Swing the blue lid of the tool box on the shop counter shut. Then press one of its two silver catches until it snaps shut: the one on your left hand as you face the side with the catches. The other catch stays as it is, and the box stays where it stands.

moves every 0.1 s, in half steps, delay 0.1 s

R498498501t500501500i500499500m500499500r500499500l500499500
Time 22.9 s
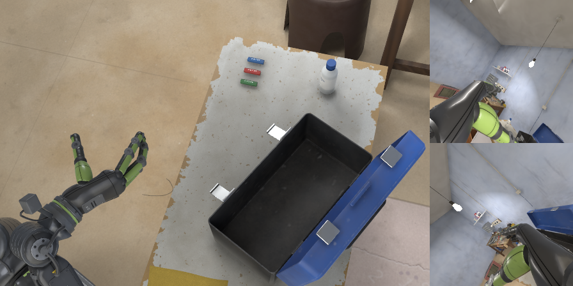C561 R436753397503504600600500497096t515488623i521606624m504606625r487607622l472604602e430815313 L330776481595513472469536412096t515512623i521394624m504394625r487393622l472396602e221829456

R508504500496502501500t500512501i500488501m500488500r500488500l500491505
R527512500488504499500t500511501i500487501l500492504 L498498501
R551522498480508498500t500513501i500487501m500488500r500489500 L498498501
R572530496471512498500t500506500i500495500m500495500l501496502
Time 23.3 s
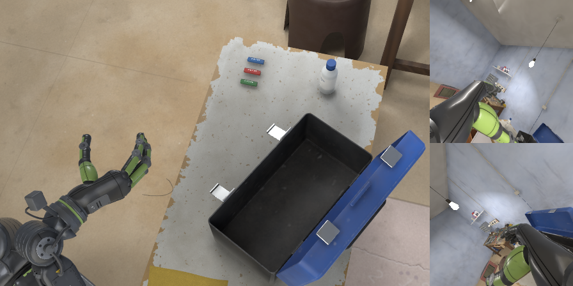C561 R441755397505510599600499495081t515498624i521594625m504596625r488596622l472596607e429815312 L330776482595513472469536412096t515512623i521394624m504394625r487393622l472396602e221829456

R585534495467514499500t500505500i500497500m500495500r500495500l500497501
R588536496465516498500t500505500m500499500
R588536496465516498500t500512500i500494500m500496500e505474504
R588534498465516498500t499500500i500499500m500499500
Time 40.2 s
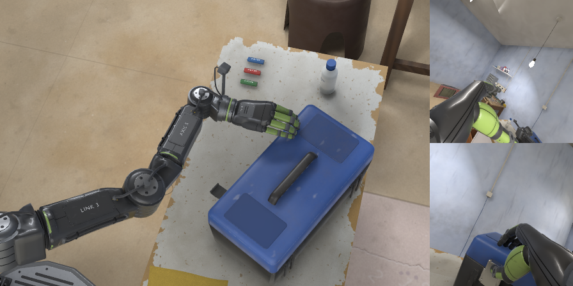C561 R525853460573568494562430465044t515516624i521571625m504579625r487579622l472589609e441827402 L330776482595513472469536412096t515512623i521394624m504394625r487393622l472396602e221829456

R496498501t500496500i500504500m500504500r500504500l500503499
R493496504t500492500i500512500m500509500r500509500l500507497
R490494507t501480500i500528499m500520500r500520500l500511495
R482490511t501476498i500531498m500523500r500523500l500512495
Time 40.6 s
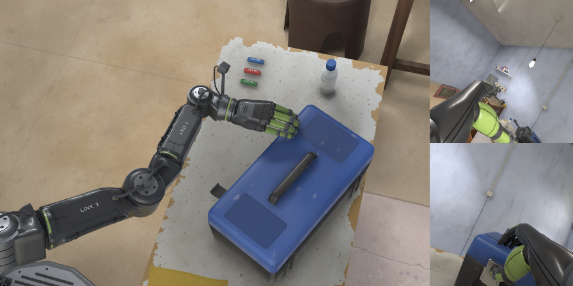C561 R524854461573568494562430464053t514512624i521576625m504583625r487584622l472592608e440827403 L330776482595513472469536412096t515512623i521394624m504394625r487393622l472396602e221829456

R471482521t501481498i500521498l500507497
R463470529i500507499r500508499l500504498
R460450530i500501500
R466432525m500501500
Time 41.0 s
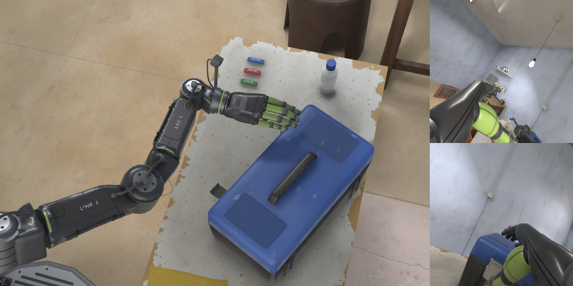C561 R518849466573569494563431464096t515488623i521605624m504606625r487607622l472603603e439825406 L330776482595513472469536412096t515512623i521394624m504394625r487393622l472396602e221829456

R476420518
R485424508
R494442500e506472508
R498462499
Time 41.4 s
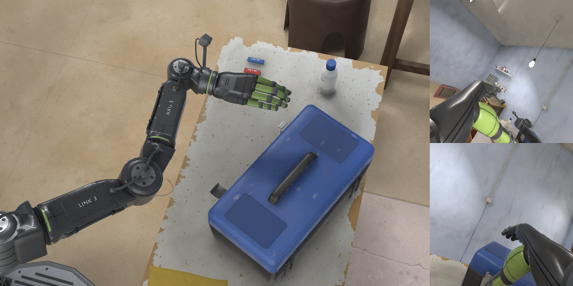C561 R514835470573568494563431464096t515487623i521606624m504606625r487607622l472604602e440821407 L330776482595513472469536412096t515512623i521394624m504394625r487393622l472396602e221829456

R499480498
hold
hold
hold
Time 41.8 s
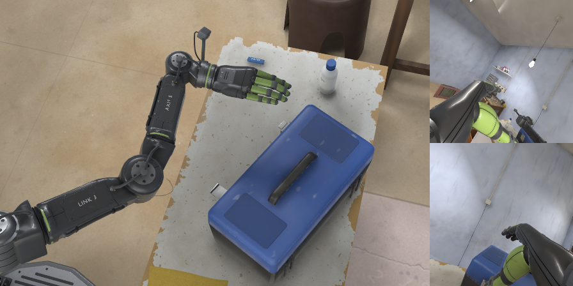C561 R514831470573568494563431464096t515487623i521606624m504606625r487607622l472604602e441818407 L330776482595513472469536412096t515512623i521394624m504394625r487393622l472396602e221829456

hold
hold
R497498497
hold
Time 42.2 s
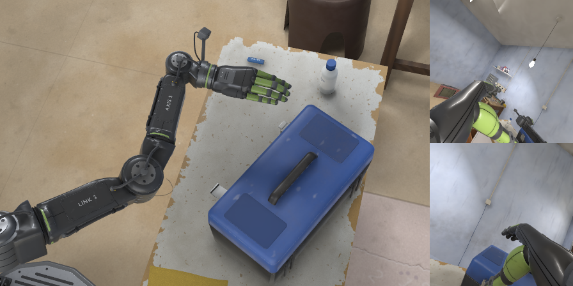C561 R514831470573568494563431464096t515487623i521606624m504606625r487607622l472604602e441818407 L330776482595513472469536412096t515512623i521394624m504394625r487393622l472396602e221829456

hold
hold
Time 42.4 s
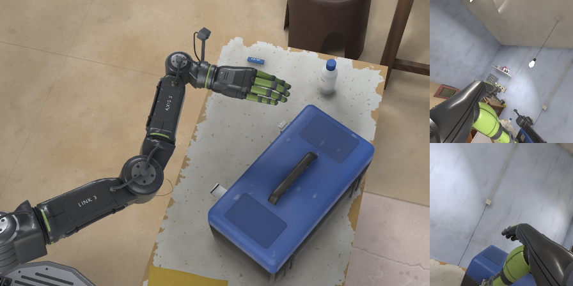C561 R513831470573568494563430464096t515487623i521606624m504606625r487607622l472604602e441818407 L330776482595513472469536412096t515512623i521394624m504394625r487393622l472396602e221829456

hold
hold
hold
hold
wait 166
done
